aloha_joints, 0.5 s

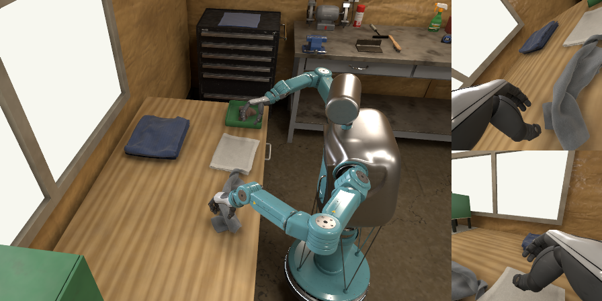R joints 108 82 -88 132 68 -34 75, 504 -205 1032, 20 65 -73, 97 -3 25, 39, tips 15 20 124, 21 74 125, 4 74 125. L joints 130 68 -121 112 82 -45 24, 551 298 935, 5 -1 -100, -92 39 -5, 41, tips 15 -19 124, 21 -75 125, 4 -75 125. Torso joints 211. Base. Camera 409 1161 1979, 12 -76 -64, -99 -16 1
[2.276, 1.193, -2.105, 1.951, 1.429, -0.785, 0.424, 0.42, 0.015, -0.019, 0.124, 0.021, -0.075, 0.125, 0.004, -0.075, 0.125, 1.880, 1.433, -1.544, 2.307, 1.195, -0.598, 1.306, 0.41, 0.015, 0.020, 0.124, 0.021, 0.074, 0.125, 0.004, 0.074, 0.125, 0.211, 0.000, 0.000, 0.000]

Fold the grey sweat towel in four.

[2.152, 1.101, -2.074, 1.742, 1.841, -0.710, -0.228, 0.38, 0.015, -0.021, 0.124, 0.021, -0.073, 0.125, 0.004, -0.073, 0.125, 1.879, 1.434, -1.545, 2.307, 1.194, -0.595, 1.306, 0.41, 0.015, 0.020, 0.124, 0.021, 0.074, 0.125, 0.004, 0.074, 0.125, 0.211, 0.000, 0.000, 0.000]
